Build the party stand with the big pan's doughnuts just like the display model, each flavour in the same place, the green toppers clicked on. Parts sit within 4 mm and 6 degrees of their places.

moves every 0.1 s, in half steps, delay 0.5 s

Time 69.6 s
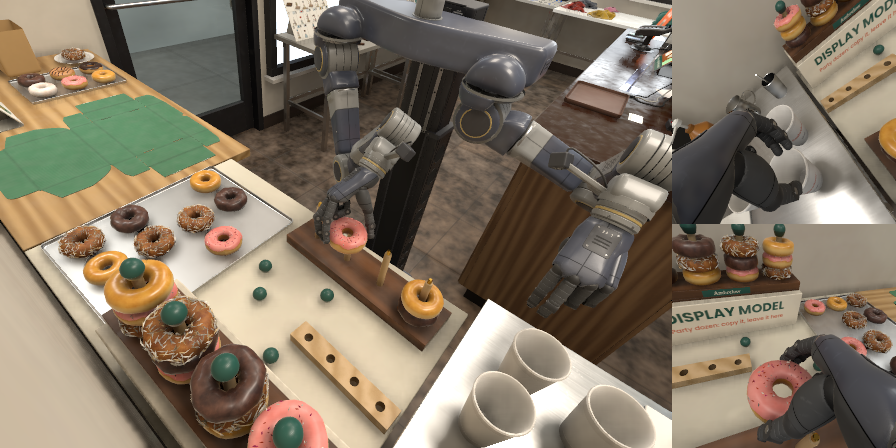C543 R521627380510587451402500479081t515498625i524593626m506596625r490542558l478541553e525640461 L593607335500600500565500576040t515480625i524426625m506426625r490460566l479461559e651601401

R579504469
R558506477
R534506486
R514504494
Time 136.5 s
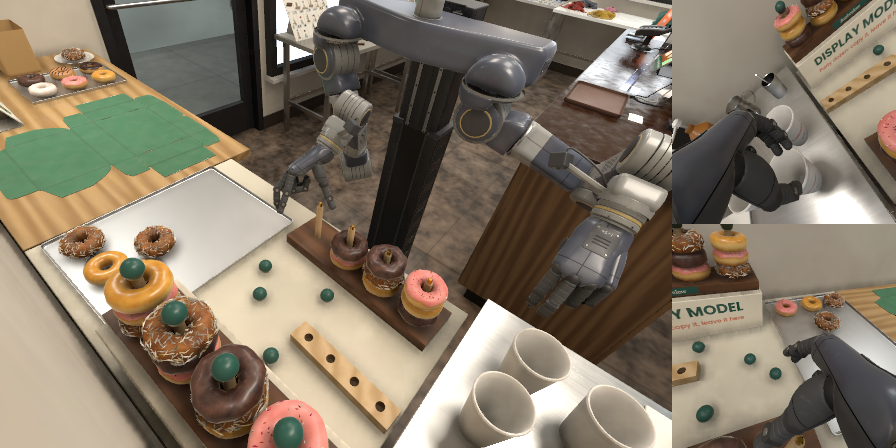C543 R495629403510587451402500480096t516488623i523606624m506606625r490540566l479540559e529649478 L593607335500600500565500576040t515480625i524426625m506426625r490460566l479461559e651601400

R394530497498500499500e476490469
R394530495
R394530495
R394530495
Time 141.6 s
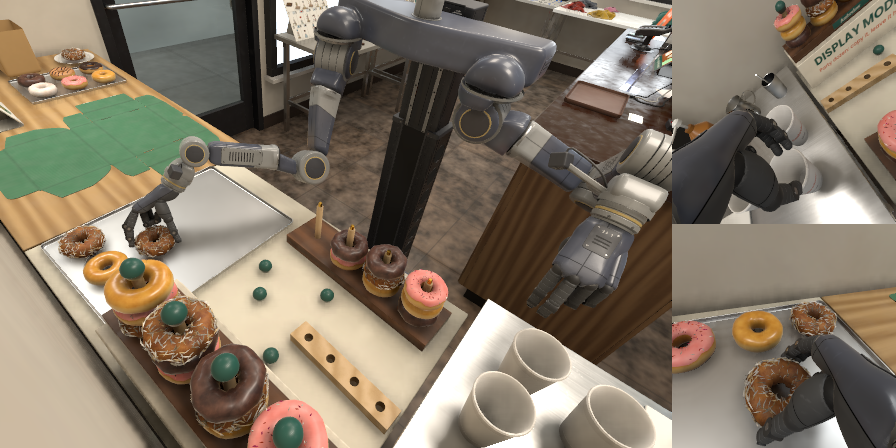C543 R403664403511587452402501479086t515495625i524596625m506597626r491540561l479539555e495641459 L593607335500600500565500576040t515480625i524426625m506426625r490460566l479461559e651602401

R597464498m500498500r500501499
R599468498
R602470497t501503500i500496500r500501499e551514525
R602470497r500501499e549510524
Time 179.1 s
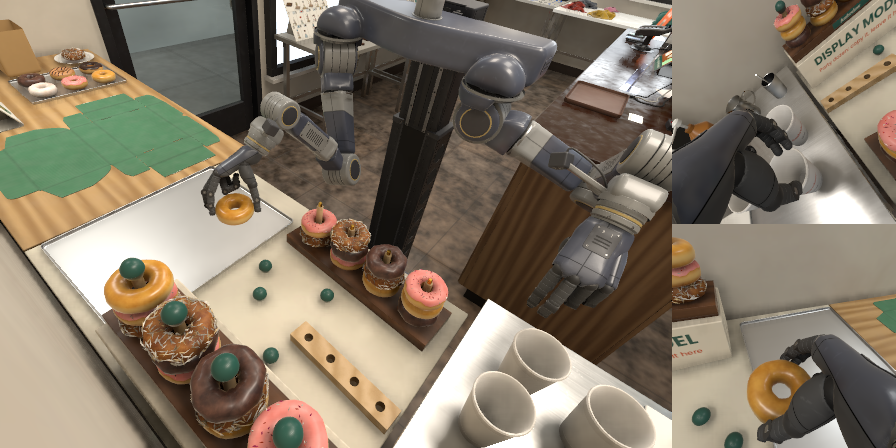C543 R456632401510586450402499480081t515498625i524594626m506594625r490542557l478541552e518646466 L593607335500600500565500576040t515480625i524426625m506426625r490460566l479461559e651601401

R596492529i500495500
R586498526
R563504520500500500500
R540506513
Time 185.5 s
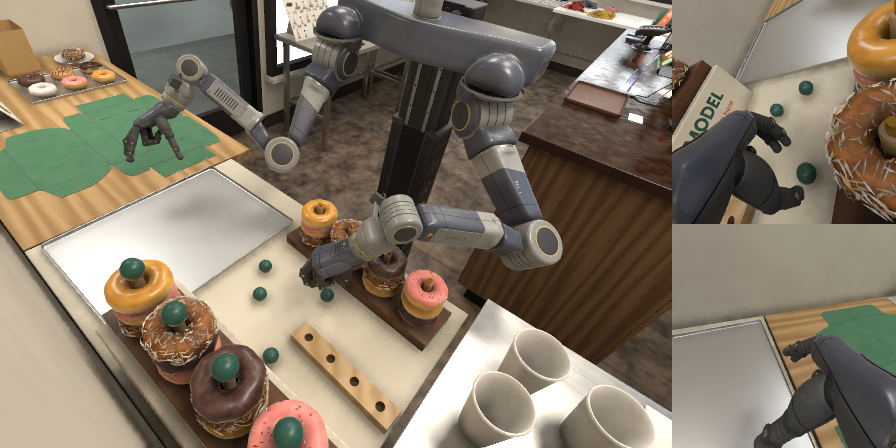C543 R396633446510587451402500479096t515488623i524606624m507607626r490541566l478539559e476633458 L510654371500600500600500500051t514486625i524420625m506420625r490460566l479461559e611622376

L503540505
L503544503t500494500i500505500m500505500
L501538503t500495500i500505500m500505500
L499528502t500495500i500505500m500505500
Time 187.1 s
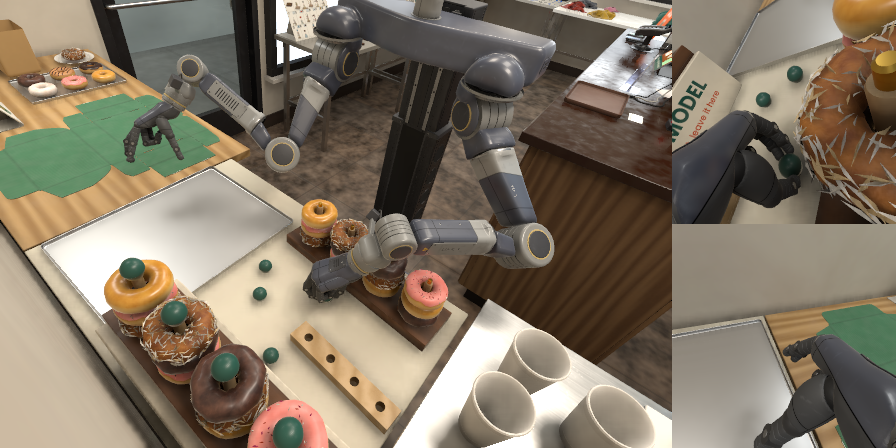C543 R396633446510587451402500479096t515488623i524606624m507607626r490541566l478539559e476633458 L510665371500600500600500500025t515473624i524433625m506433625r490460565l479461558e612627381

L561426473500494500500l500500498
L571436476500492500500r500499497l500499498e546470506
L578442481501492498500e553472513
L584446487503492499500e556476522
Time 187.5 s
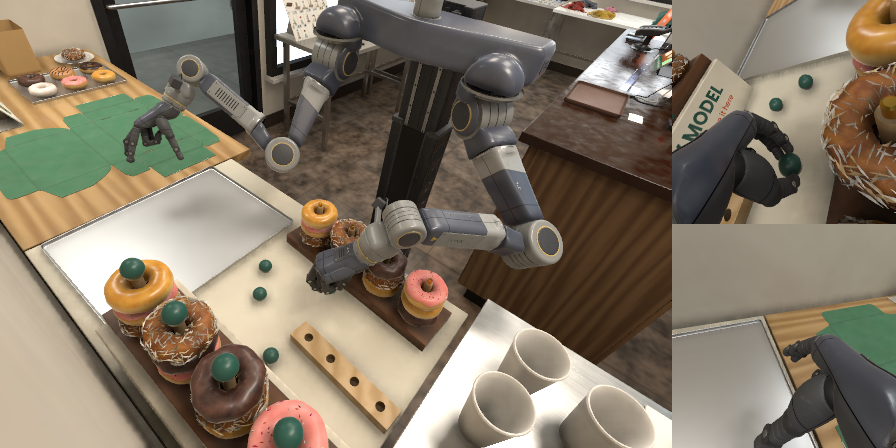C543 R396633446510587451402500479096t515488623i524606624m507607626r490541566l478539559e476633458 L513654369500600500600500502025t515472624i524432625m506433625r490460561l479460555e613623378

L587450492502492501500i500504499r500499499l500499499
L587454497500492500500
L588456501501492498500
L582460501501494498500r500499499
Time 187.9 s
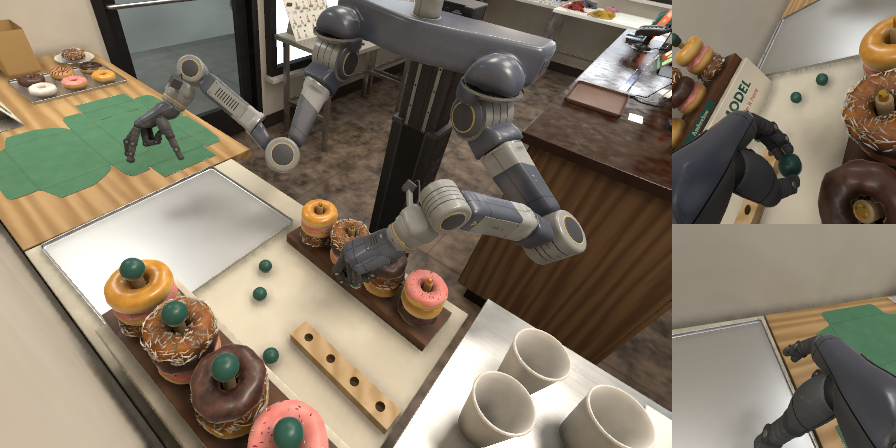C543 R396633446510587451402500479096t515488623i524606624m507607626r490541566l478539559e476633458 L526639363500600499600501508025t515472624i524433625m506433625r490460558l478459553e622617378

L571468502501496498500
L552478502500496500500
L534484500
L516492501e509490505
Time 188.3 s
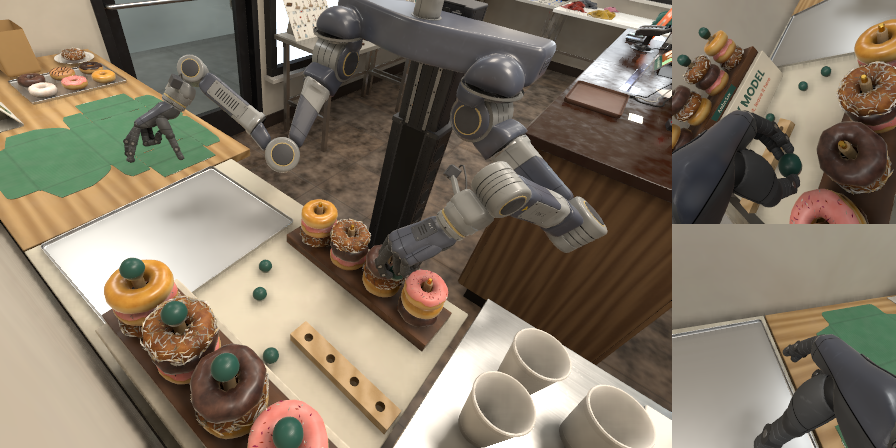C543 R396633446510587451402500479096t515488623i524606624m507607626r490541566l478539559e476633458 L545628362499600500599501514025t515472624i524433625m507433625r490459557l478458551e634613386

hold
hold
hold
hold
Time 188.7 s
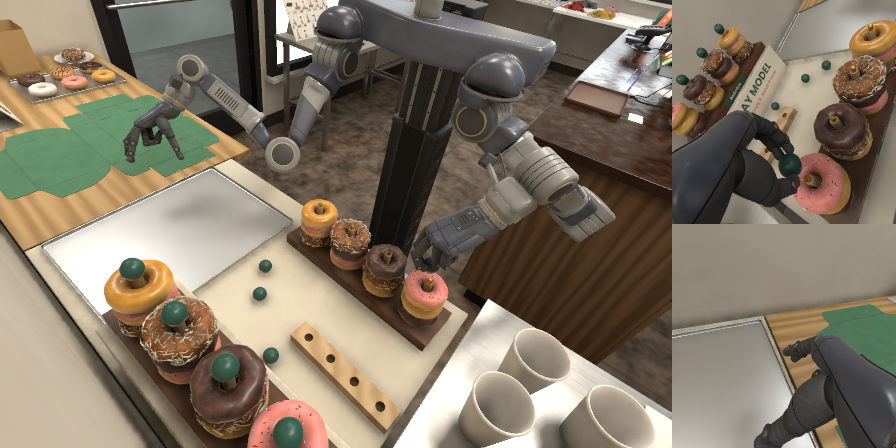C543 R396633446510587451402500479096t515488623i524606624m507607626r490541566l478539559e476633458 L558622362499600500599501517025t515472624i524433625m507433625r490458556l478458551e642612394

hold
hold
hold
L503518503
L505534504
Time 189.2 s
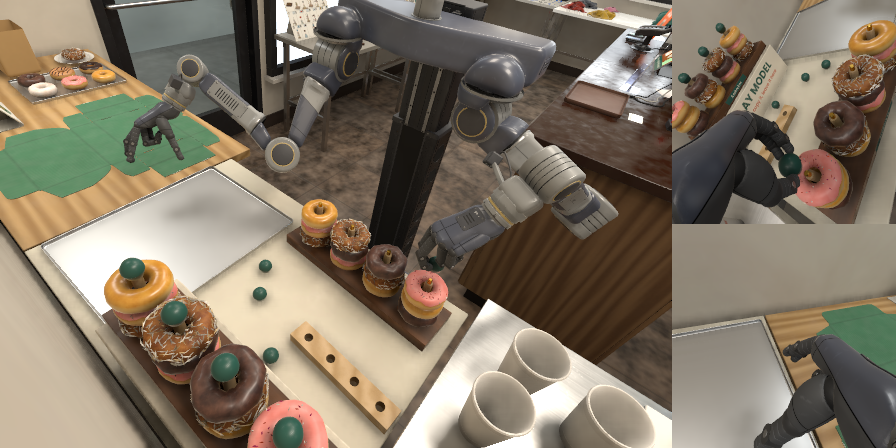C543 R396633446510587451402500479096t515488623i524606624m507607626r490541566l478539559e476633458 L560622361500600500598500517025t515472624i524433625m507433625r490458556l478458551e643611395

L505534504
L503528503
L501522503
L499516502
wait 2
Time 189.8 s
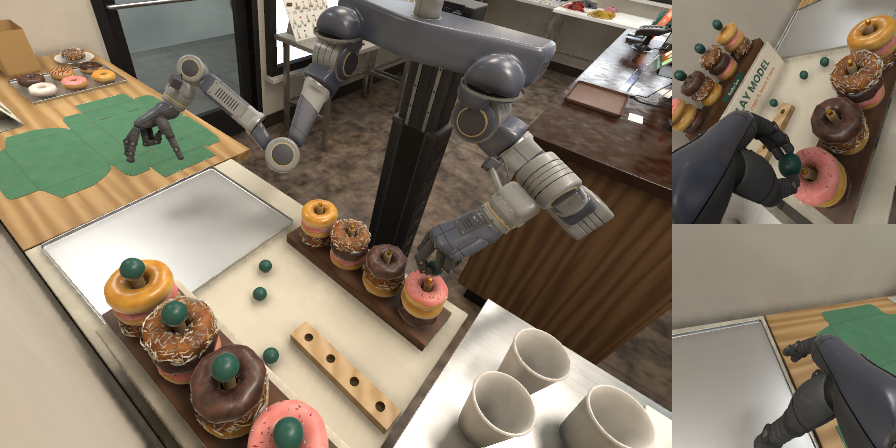C543 R396633446510587451402500479096t515488623i524606624m507607626r490541566l478539559e476633458 L560624361500600500598500517025t515472624i524433625m507433625r490458556l478458551e643614397

hold
L501502503t502484496i499508498m499508497r500499501
L501506503t504472490i498514496m499514494r500500501l501500501
L501506503t505466486i497517494m499517493l501500500
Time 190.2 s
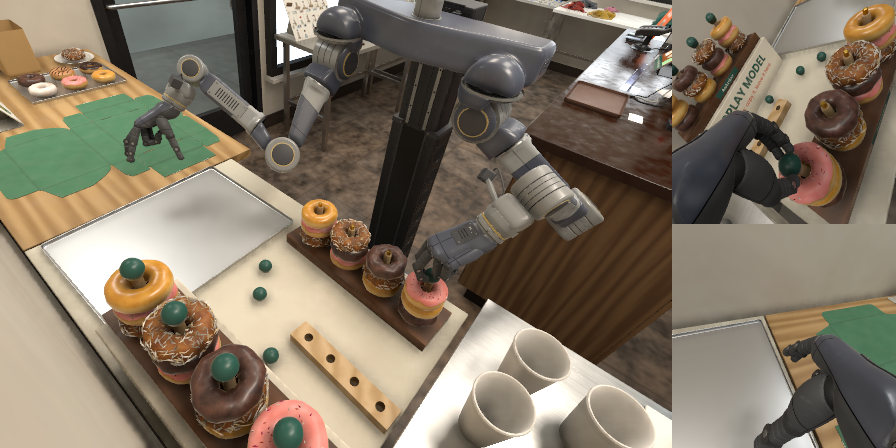C543 R396633446510587451402500479096t515488623i524606624m507607626r490541566l478539559e476633458 L561631362500600500598500517025t515472624i524433625m507433625r490458556l478458551e643618400

L501506503r499500499
L503506503t504467486i497518494l500500499
L503510503r500499499
L502514501
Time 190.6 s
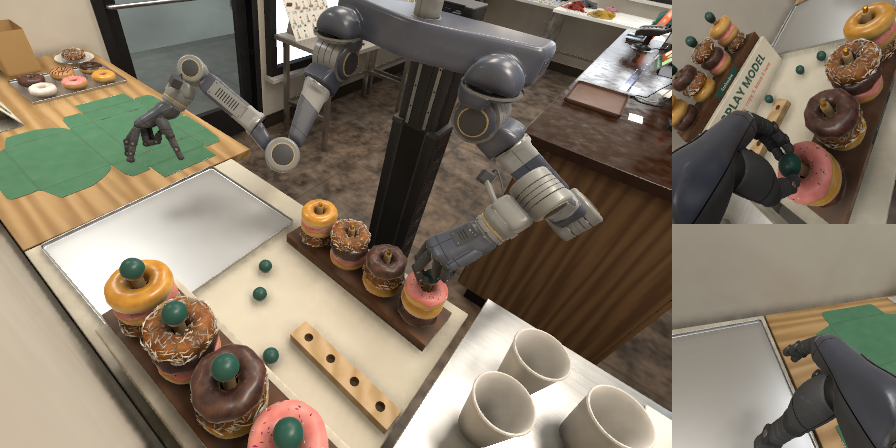C543 R396633446510587451402500479096t515488623i524606624m507607626r490541566l478539559e476633458 L561631362500600500598500517024t515472624i524433625m506433625r490458557l478458551e643618400

L502516501
L504518501
L504518501
hold
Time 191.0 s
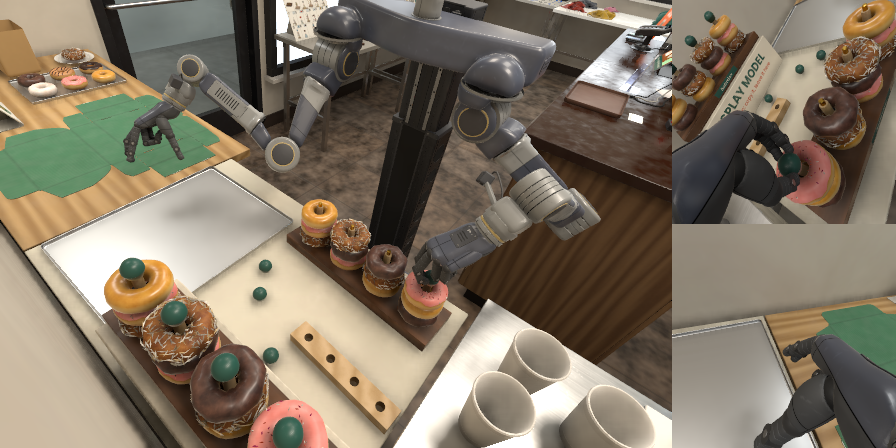C543 R396633446510587451402500479096t515488623i524606624m507607626r490541566l478539559e476633458 L561632362499600500598501517022t516471624i524433625m505434625r490458556l478458551e643619401

hold
L502508501t502472489i498514496m500513495
L500500500t502477492i499512497m500511497e502488492
L500490500t502480493i499510497m501509497
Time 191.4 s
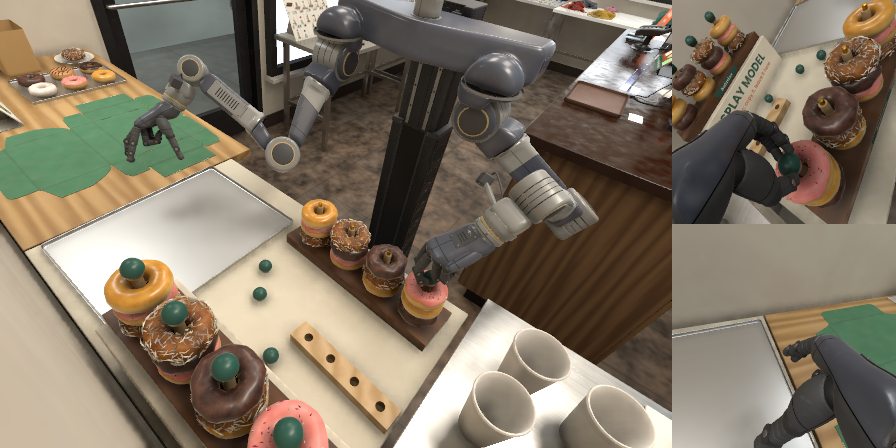C543 R396633446510587451402500479096t515488623i524606624m507607626r490541566l478539559e476633458 L561633362499600499598501518022t516471624i524433625m505434624r490457556l478458551e643620401

L501482503t501483495i499509498m501508497
L501480503t501484496i498508498m500508497
L501484504t501485496
L501490503t501486496i499507498m500507498
R499500502 Lm500506498
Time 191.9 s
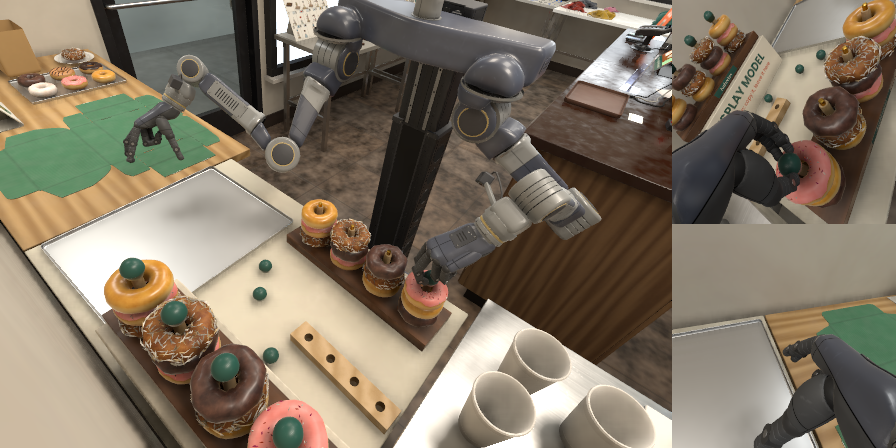C543 R396633446510587451402500479096t515488623i524606624m507607626r490541566l478539559e476633458 L561632361500600500598500517023t516471624i524433625m505434625r490457556l478458551e643619401

Lt501487497i499506499
hold
L499500502t501488497
L499510504
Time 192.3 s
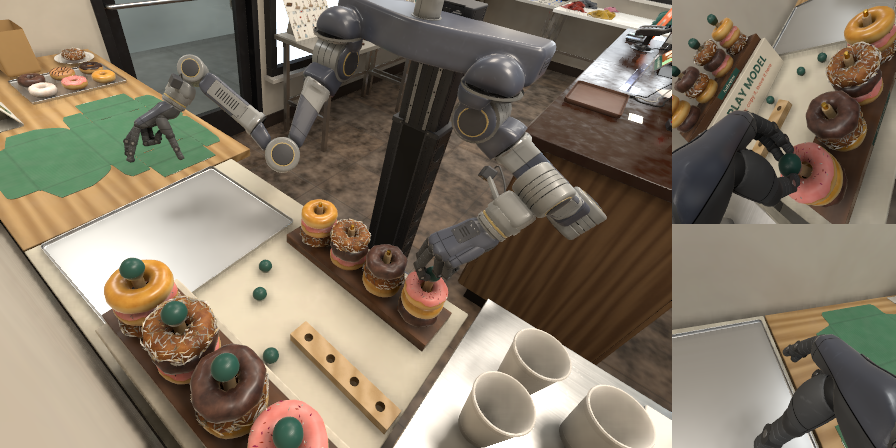C543 R396633446510587451402500479096t515488623i524606624m507607626r490541566l478539559e476633458 L561629362500600500598500517024t515472624i524433625m506433625r490457556l478458551e643617399

L501518504
L501516503
L502510501
hold
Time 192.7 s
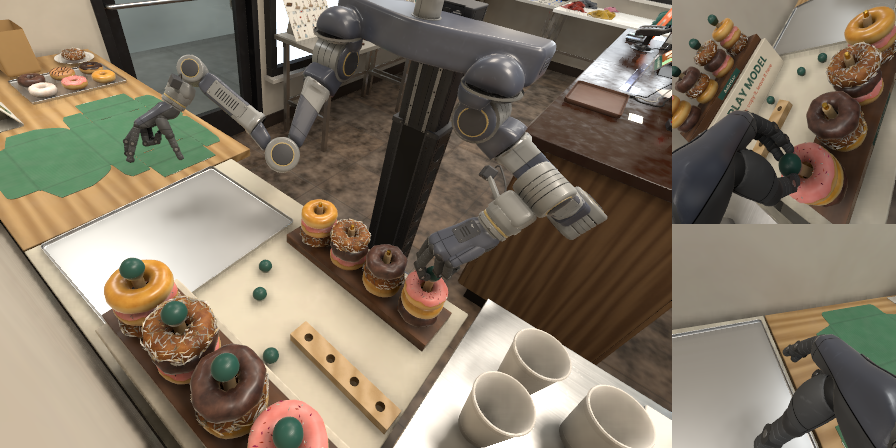C543 R396633446510587451402500479096t515488623i524606624m507607626r490541566l478539559e476633458 L561629361500600500598500517024t515472625i524433626m506433625r490457556l478458551e643616399

L501502503
hold
hold
Lt501491498i499505499m500504499
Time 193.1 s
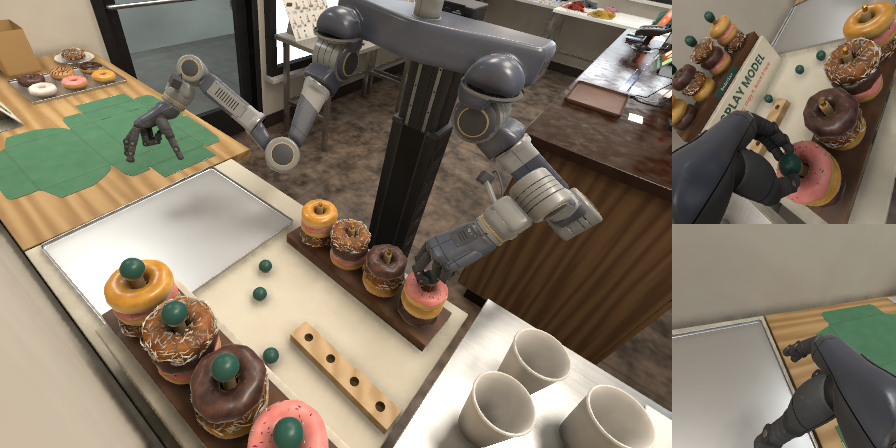C543 R396633446510587451402500479096t515488623i524606624m507607626r490541566l478539559e476633458 L561632362500600500598500517024t515472625i524433626m506433625r490457556l478458551e643618400

L501504503t500497500i500502500m500502500
Lt500501500i500499500m500499500
L501500503t500502500i500498500m500498500
L499480502t500503500i500496500m500496500
L497458503t500504500i500496500m500496500
L480448508500494500500t500511500i500489500m500489500r500502503l500502504
L460448514500490500500t500511500i500491500r500502506l500501503e489456450
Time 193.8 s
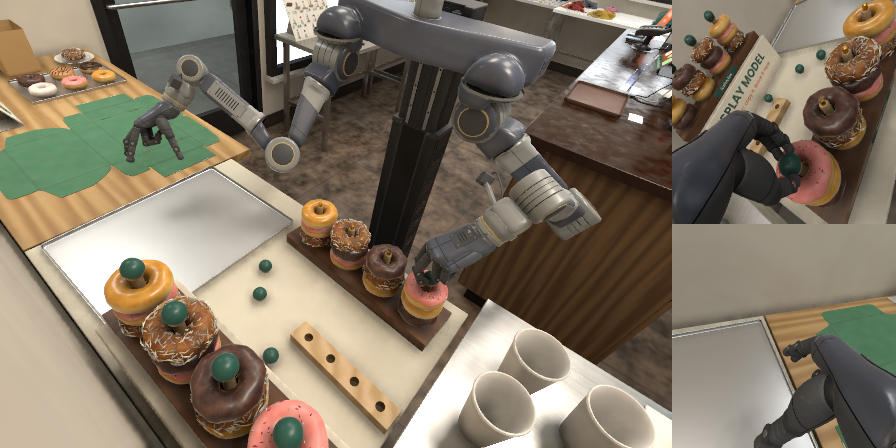C543 R396633446510587451402500479096t515488623i524606624m507607626r490541566l478539559e476633458 L561632362499600500598501517025t515473625i524432626m506433625r490457556l478458551e643619401

L432468522500486500500r500500505l501502506e477460442
L409490528500482500500r500500503
L400510531500480500500r500500502l500500503
L400522529500478500500r500500502l500500502
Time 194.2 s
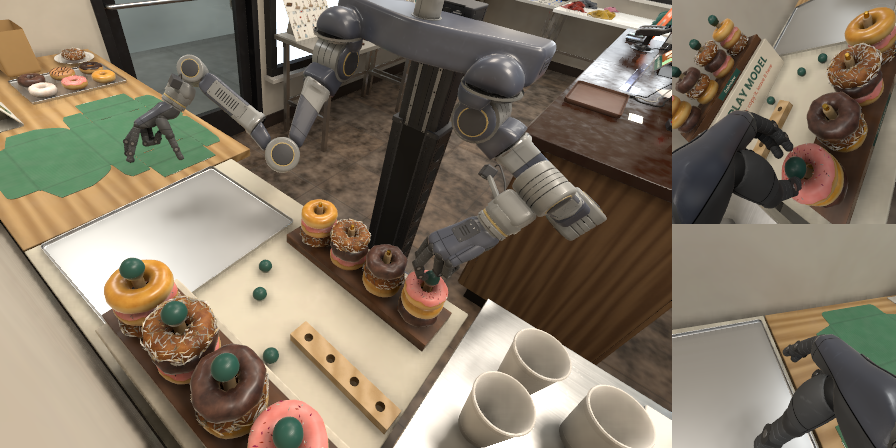C543 R396633446510587451402500479096t515488623i524606624m507607626r490541566l478539559e476633458 L560627362500600500598500518034t515477625i524428626m506428625r490457556l478458551e643617398

L402530530499478502500r500500502l500500502
L406536531499478502500i499500500r500500502e414498447
L408540531499476502500e406500453
L409542529498476499500r500501501e396502458
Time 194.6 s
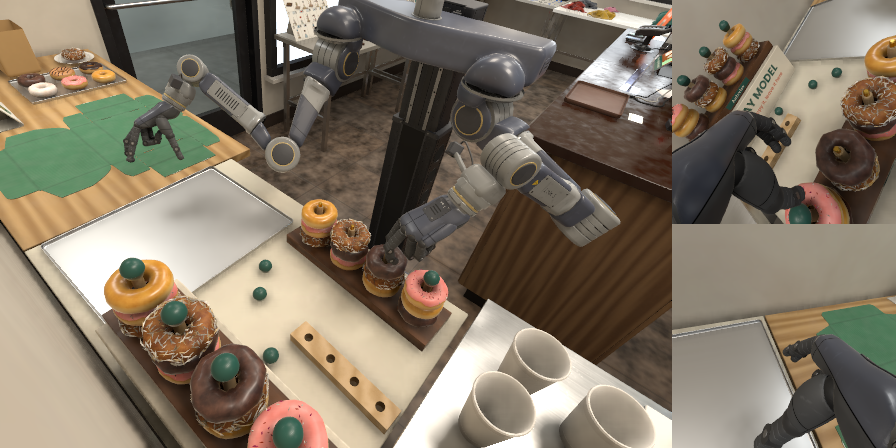C543 R396633446510587451402500479096t515488623i524606624m507607626r490541566l478539559e476633458 L544622366500600500596500529052t515486625i524420626m506420625r490459562l479461557e638609386

L409544529500476500500e390508469
L408546531499476502500r500501501e388514481
L410546532499476502500e387516491
L412546533497478501500e388516502
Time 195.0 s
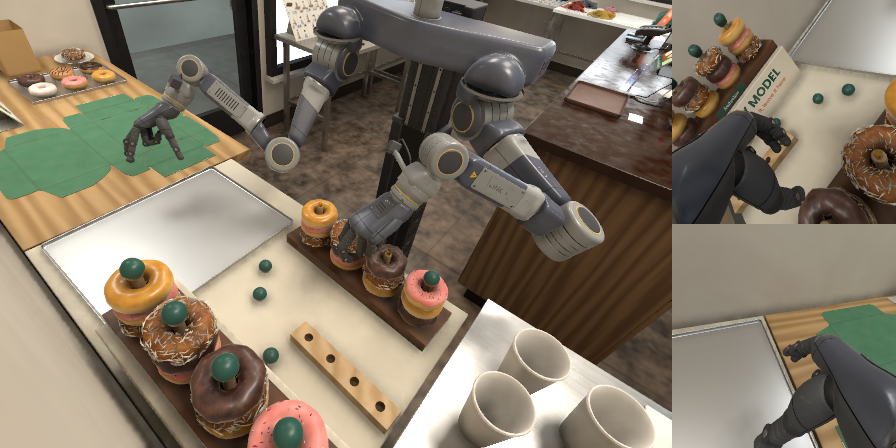C543 R396633446510587451402500479096t515488623i524606624m507607626r490541566l478539559e476633458 L525628372500600500590500543052t515487625i524420626m506420625r490459564l478461559e621607373

L412546533498478499500e389516513
L414546533500480500500e395514521
L421542531500482500500e406510524
L430536528499486502500e420508527
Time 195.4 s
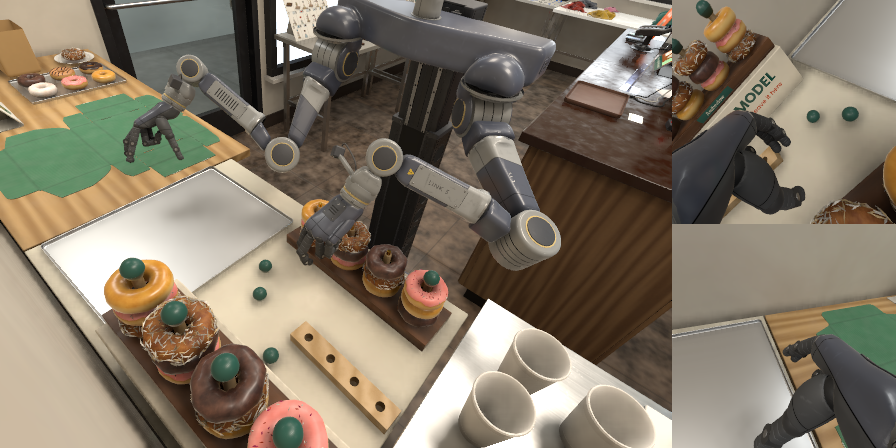C543 R396633446510587451402500479096t515488623i524606624m507607626r490541566l478539559e476633458 L502639379500600500580500560052t515487625i523420626m506420625r490460566l478461559e598608366

L447524521499490502500
L468514515499494502500
L487506506
L497502501
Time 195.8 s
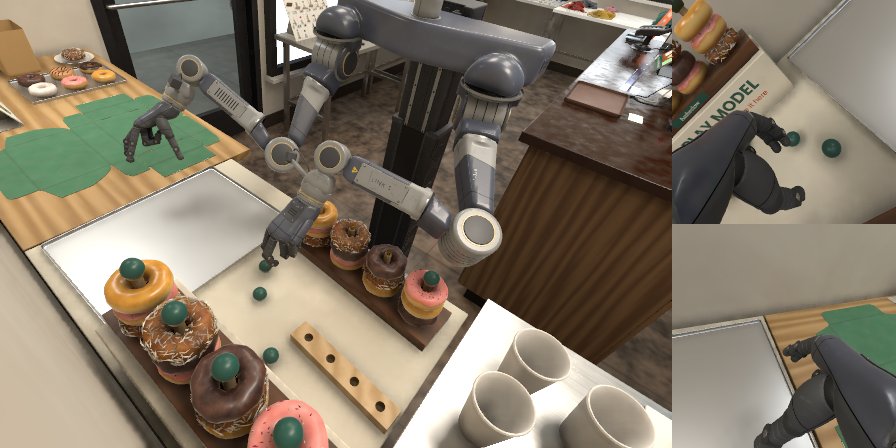C543 R396633446510587451402500479096t515488623i524606624m507607626r490541566l478539559e476633458 L483649386501600500570499572052t515487625i523420626m506420625r490460566l478461559e573611368

hold
hold
hold
hold
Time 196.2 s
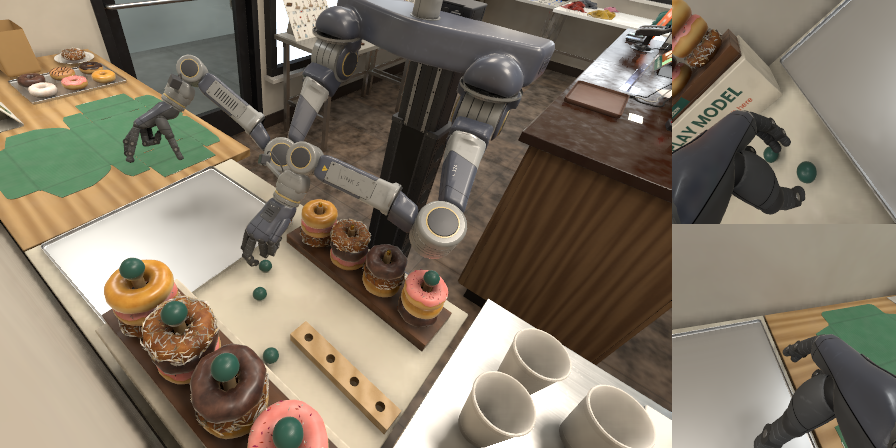C543 R396633446510587451402500479096t515488623i524606624m507607626r490541566l478539559e476633458 L472654390500600500565500576052t515487625i523420626m506420625r490460566l478461559e560612373

L504498499
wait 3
L504518501500498500500t500495500i500505500m501505500
L504538501
L504544501t500495500i500505500m500505500
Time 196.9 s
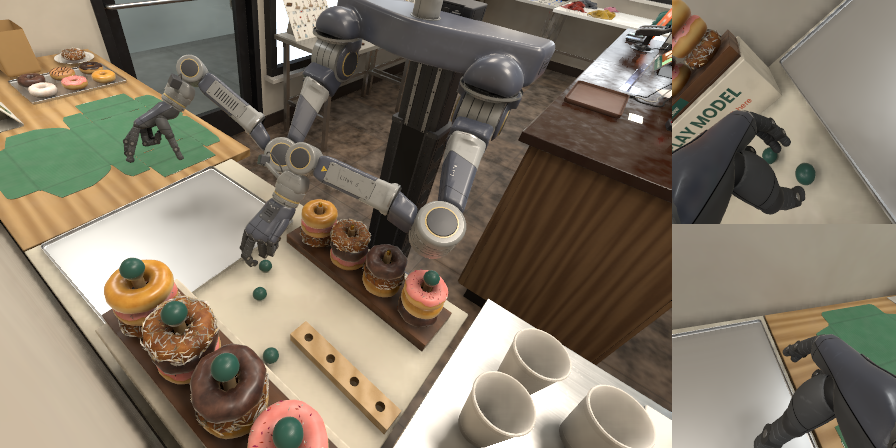C543 R396633446510587451402500479096t515488623i524606624m507607626r490541566l478539559e476633458 L472654389500600500565500576052t515487625i523420626m506420625r490460566l478461559e559613373

L503538499t500495500i500506500m500505500e507512504
L504530501t500495500i500507500m500505500
L502518501t500494500i500507500m500505500
Lt500494500i500507500m500505500
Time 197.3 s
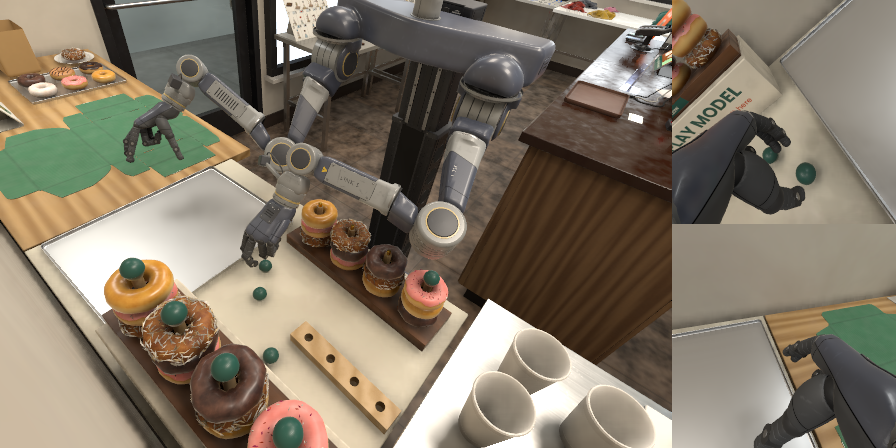C543 R396633446510587451402500479096t515488623i524606624m507607626r490541566l478539559e476633458 L472654389500600500565500576052t515487625i523420626m506420625r490460566l478461559e560613373

Lt500494500i500507500m500505500
Lt500499499i500502499m500505500
Lm500505500
L502500501i500501499m500506500
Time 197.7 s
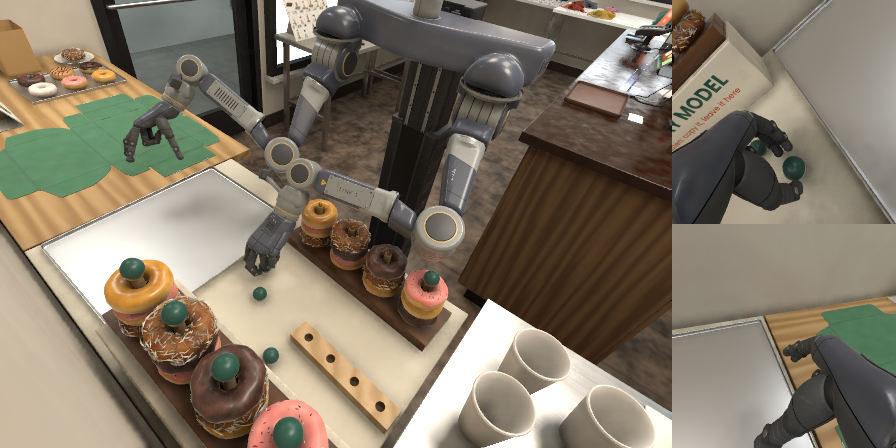C543 R396633446510587451402500479096t515488623i524606624m507607626r490541566l478539559e476633458 L473663389500600500564500577038t515480625i523428626m506427625r490460566l478461559e561617375

L502496501t500494499i500504499m500501499
L504476501t500488498i500506499m500502498r500500498l501500498
L511452499t500490498i500504499m500501498r500500497
L529432495l501500497e515474480
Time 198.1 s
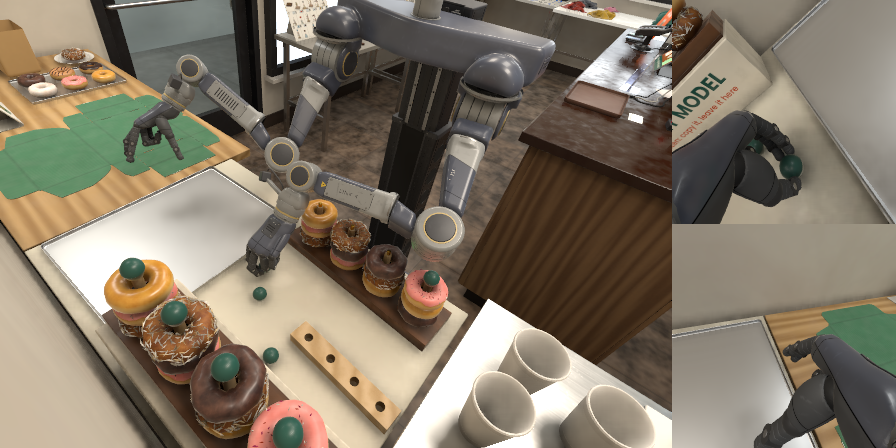C543 R396633446510587451402500479096t515488623i524606624m507607626r490541566l478539559e476633458 L473665389500600500564500577027t515476625i524434626m506434626r490460566l478461559e561617375

L550422489t501492499i499504499m500503499r500500497e532472472
L569426487i499505499m500504499r500500497l500500498e547478473
L583434485t501491499r500500497l500500498e559484475
L589442484t501490498i499506499m499505499r500500497l500500498e568486478
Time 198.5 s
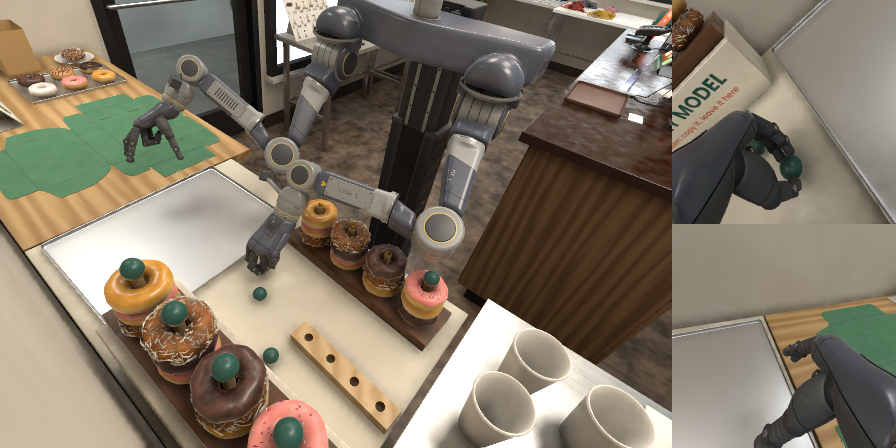C543 R396633446510587451402500479096t515488623i524606624m507607626r490541566l478539559e476633458 L473663389500600500564500577025t515476624i524435625m507436625r490460565l479461559e561617375

L591448485l500499498e575492482
L593454484r500499498l500499498e578490487
L595456484m500504498l500499498e582492493
L597458487e584494500
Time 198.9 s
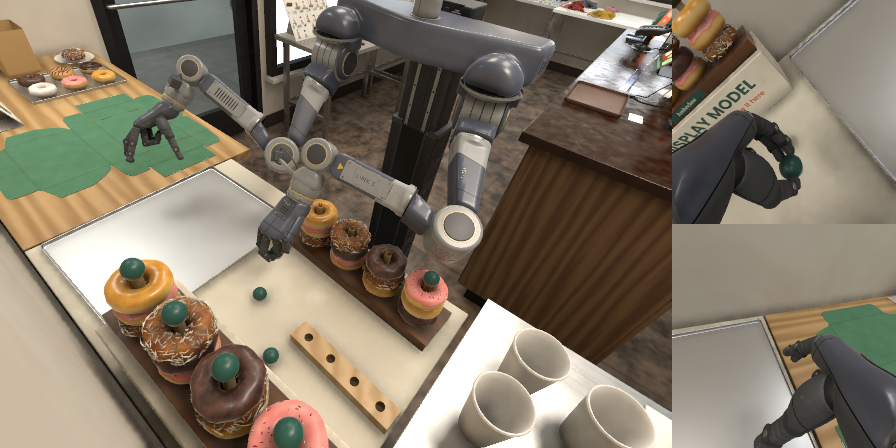C543 R396633446510587451402500479096t515488623i524606624m507607626r490541566l478539559e476633458 L482648387500600500564500577025t515475625i524435625m507435625r491460562l479461556e568612370

L599460488r499499498l500499499e589494505
L598464489e592496513
L596464489e599482517
L591468491r500498499l500499499e604470523
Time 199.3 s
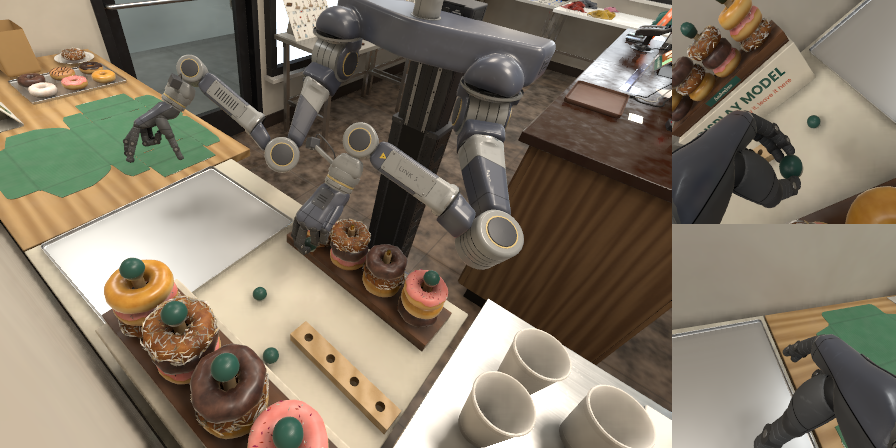C543 R396633446510587451402500479096t515488623i524606624m507607626r490541566l478539559e476633458 L502637384499600500564501577024t515475625i524435626m506435626r491460559l479460553e584609366

L582472495e591480529
L560480496e564496529
L537488497
L517494499
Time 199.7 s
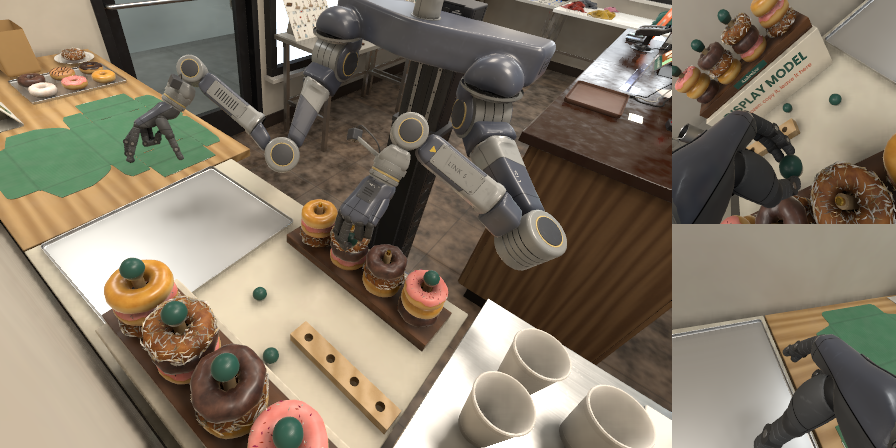C543 R396633446510587451402500479096t515488623i524606624m507607626r490541566l478539559e476633458 L522628381500600500564501577024t515475625i524435626m506435625r490459557l478459552e603608367

hold
hold
hold
hold
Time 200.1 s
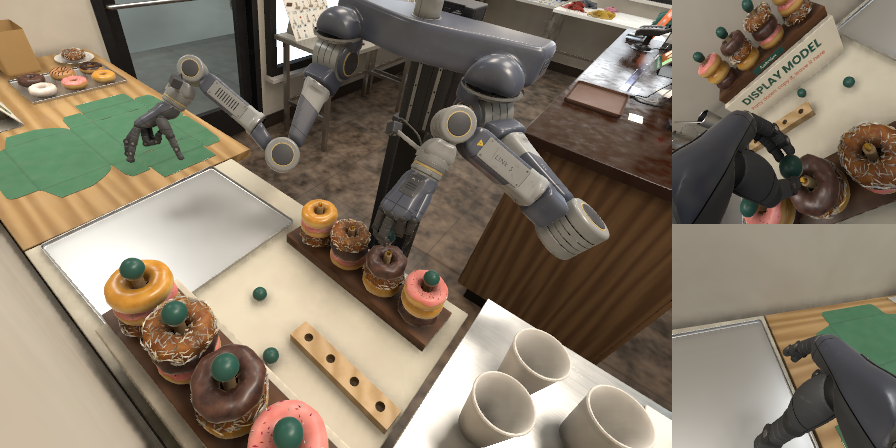C543 R396633446510587451402500479096t515488623i524606624m507607626r490541566l478539559e476633458 L539622379500600500564501577024t515475625i524435626m506435625r490457556l478458551e623605373

hold
hold
Lt502490498i498507498
hold
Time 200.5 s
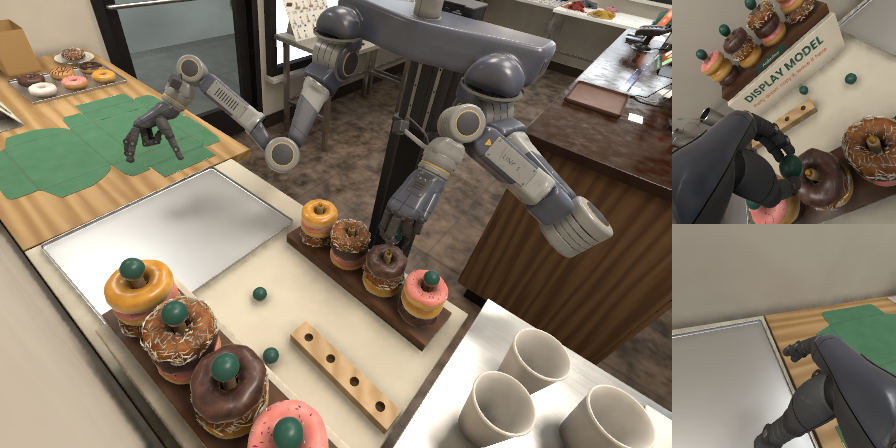C543 R396633446510587451402500479096t515488623i524606624m507607626r490541566l478539559e476633458 L541622379500600500564500577024t515475625i524435626m506435625r490457556l478458551e625605374

hold
L499516504
L498534506
L501536504
L501526503
L501520503
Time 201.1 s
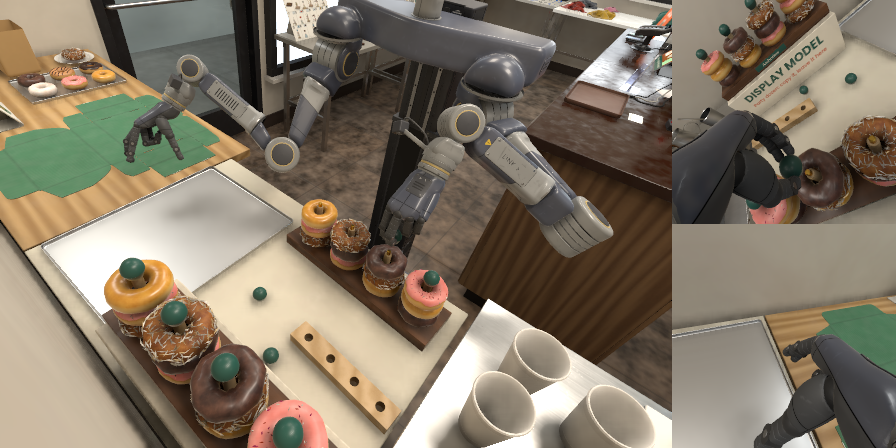C543 R396633446510587451402500479096t515488623i524606624m507607626r490541566l478539559e476633458 L541622379500600500564500577024t516475625i523435626m506436625r490457556l478458551e625605374

L501516503t500490498m500503499
hold
hold
hold
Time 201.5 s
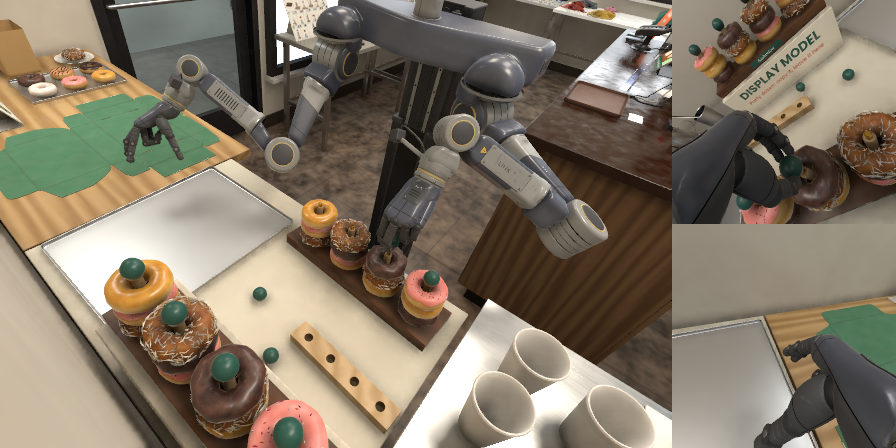C543 R396633446510587451402500479096t515488623i524606624m507607626r490541566l478539559e476633458 L541626379500600500564500577024t516475625i523435626m506436625r490457556l478458551e626609377

L500502500t501482495i499511497m500507498r500500501l501501501
L502506501t502470489i498516494m500512495
L501508503t504464485i497519492m500515493
L503506503t504465486i497520492m499516493
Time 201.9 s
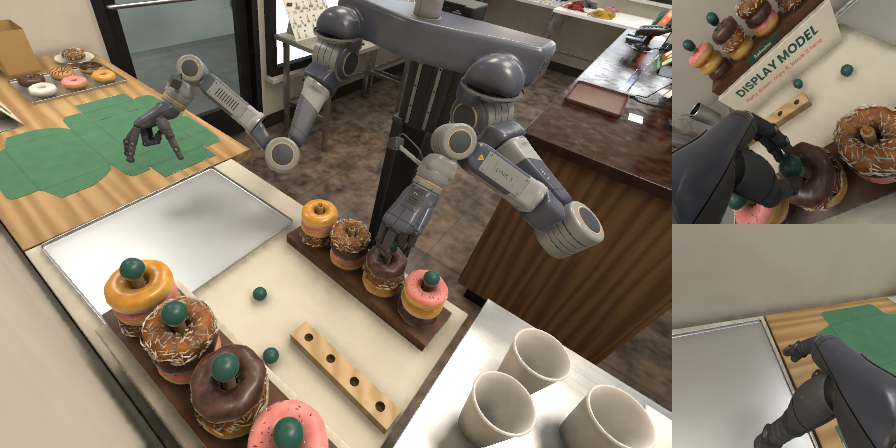C543 R396633446510587451402500479096t515488623i524606624m507607626r490541566l478539559e476633458 L541631379500600500564500577024t515475625i523435626m506436625r490457556l478458551e627611379

L503506503t504465486i497521492m499517493r500500499
L503510503l500499499
L503514503m500516493
L503516503t504466487i498520493m500515494
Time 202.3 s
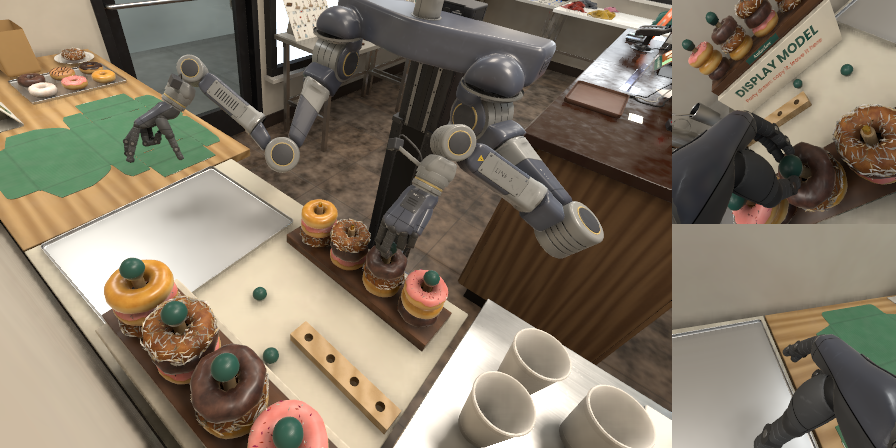C543 R396633446510587451402500479096t515488623i524606624m507607626r490541566l478539559e476633458 L541632379500600500564500577023t515474625i524436626m506436625r490457557l479459551e628612379

L503518503
Li498517494
hold
Lt504468488i496516495
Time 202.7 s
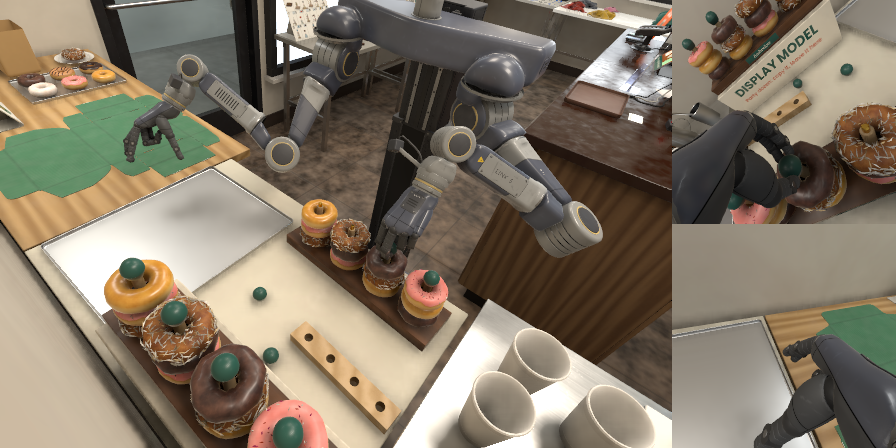C543 R396633446510587451402500479096t515488623i524606624m507607626r490541566l478539559e476633458 L541632379499600499564501577022t515473624i523436625m506436625r490457556l479458551e628613380

hold
Li497516495m499514494
Lt503471490i498515495m499513495
L502508501t502476492i498513496m500511496
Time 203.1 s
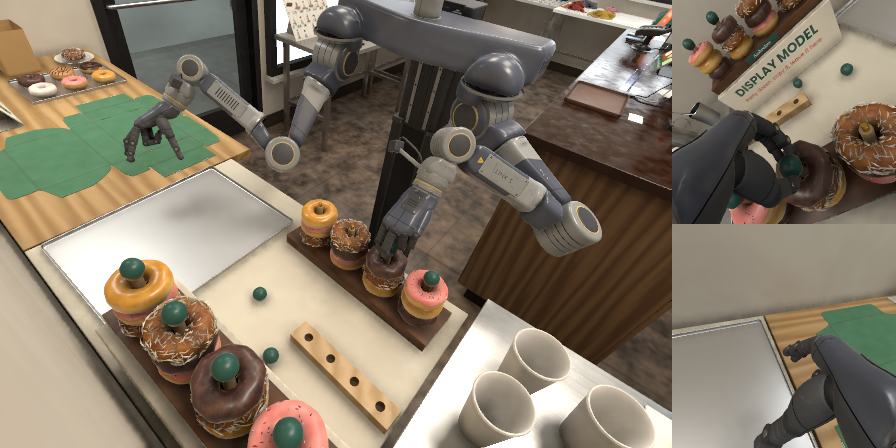C543 R396633446510587451402500479096t515488623i524606624m507607626r490541566l478539559e476633458 L541633379499600499564501577022t515473625i525437625m506436625r490457556l478458551e629613381

L500498500t502479494i498511497m500509497e499490491
L500490500t502481494i498510497
L502480501t502482495i498509497m500508497
L501478503t501484495
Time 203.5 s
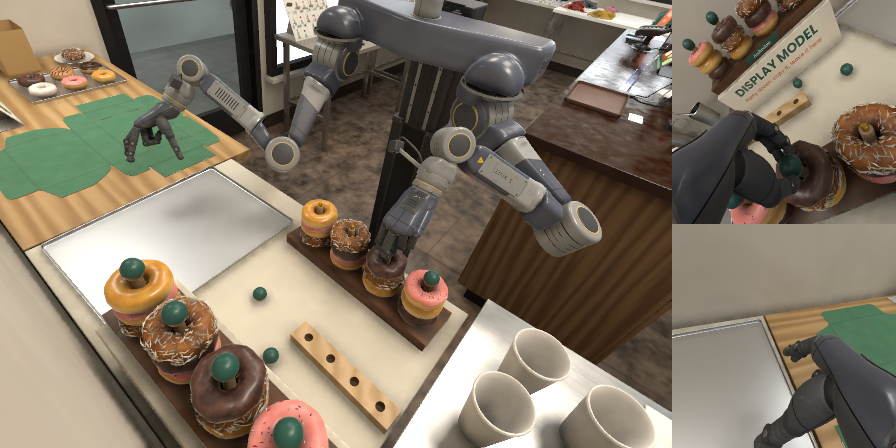C543 R396633446510587451402500479096t515488623i524606624m507607626r490541566l478539559e476633458 L541633379499600499564501577022t515473624i524436625m506436625r490457556l478458551e629613381

L501484504t501484496i498508498m500507498
L501492503t501485496
hold
Lt501485497
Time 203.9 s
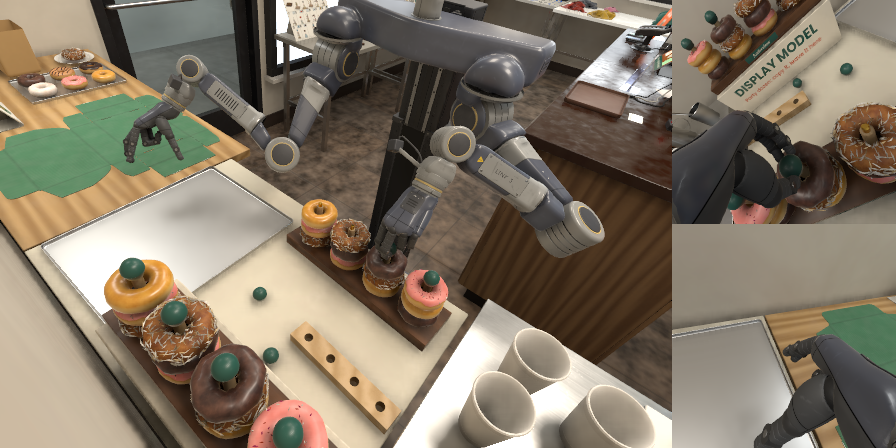C543 R396633446510587451402500479096t515488623i524606624m507607626r490541566l478539559e476633458 L541632379500600500564500577023t515474625i525436626m506436625r490457556l478458551e628612379

Lt501486497
L501500503i498507498m500506498
L501510503
L501520503
